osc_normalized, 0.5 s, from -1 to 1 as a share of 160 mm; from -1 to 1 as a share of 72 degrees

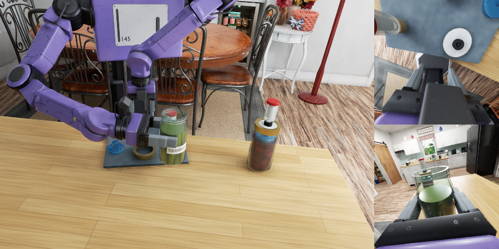R 595 -9 144, 36 93 -6, 93 -36 0, 75. L 307 -41 52, -1 1 -100, -17 -99 0, 60. Base. Camera 1228 -212 579, -80 30 -52, 32 94 5

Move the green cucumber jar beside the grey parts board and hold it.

[0.000, 0.000, 0.000, 0.000, 0.000, 0.000, -0.18, 0.126, 0.021, -0.093, -0.001, 0.003, -0.021, -0.28, 0.000, 0.000, 0.000]
